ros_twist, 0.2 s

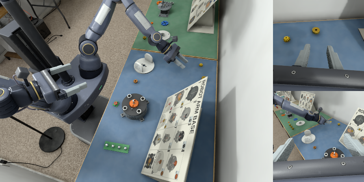R 332 -125 379, 37 88 -28, 92 -39 -1, 110. L 632 338 93, 85 -4 -53, -4 -100 1, 36. Base. Camera 728 -330 813, -31 45 -84, 89 45 -9

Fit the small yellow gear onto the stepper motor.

right_twist: {linear: {x: 0.000, y: 0.000, z: 0.000}, angular: {x: 0.00, y: 0.00, z: 0.00}}
right_gripper: {position: 0.110}
left_twist: {linear: {x: 0.107, y: 0.213, z: -0.063}, angular: {x: 0.04, y: -0.02, z: 0.42}}
left_gripper: {position: 0.036}
cmd_vel: {linear: {x: 0.000, y: 0.000}, angular: {z: 0.00}}
